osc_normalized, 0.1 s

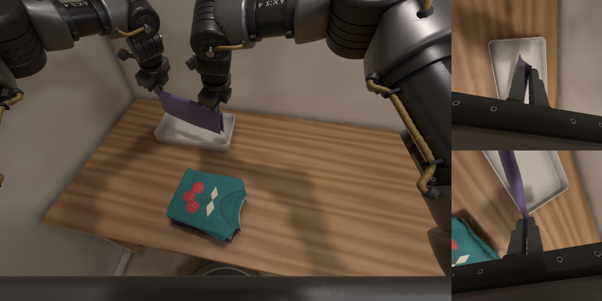R 607 34 252, 32 4 -95, 85 -46 26, 4. L 714 245 251, 38 18 -91, 84 -47 26, 9. Base. Head 0 52. Camera 127 -1 644, 61 0 -79, 0 -100 0

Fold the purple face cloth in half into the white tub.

[0.000, 0.000, 0.000, 0.000, 0.000, 0.000, 0.96, 0.000, 0.000, 0.000, 0.000, 0.000, 0.000, 0.90, -0.001, 0.000, 0.002, 0.000, 0.000]
